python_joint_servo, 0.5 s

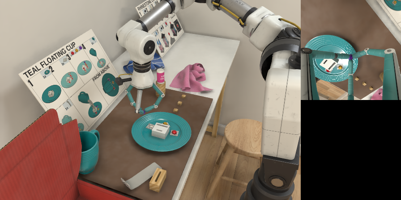R joints 121 28 -119 105 -74 69 -35, 487 -37 44, 1 -1 -100, 25 -97 1, 11, tips 0 -11 166, 11 6 168, -11 6 167. Torso joints 244. Base. Camera 106 698 689, 35 -74 -57, -90 -43 0
arm.servo_j([2.113, 0.485, -2.069, 1.830, -1.300, 1.211, -0.616])
arm.gripper.move(0.011)
arm.move_thumb(0.000, -0.011, 0.166)
arm.move_index(0.011, 0.006, 0.168)
arm.move_middle(-0.011, 0.006, 0.167)
torso.move(0.244)
base.move(0.000, 0.000, 0.000)

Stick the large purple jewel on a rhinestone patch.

arm.servo_j([2.096, 0.457, -2.094, 1.932, -1.353, 1.141, -0.497])
arm.gripper.move(0.000)
arm.move_thumb(0.000, -0.009, 0.166)
arm.move_index(0.005, 0.004, 0.164)
arm.move_middle(-0.005, 0.005, 0.164)
torso.move(0.243)
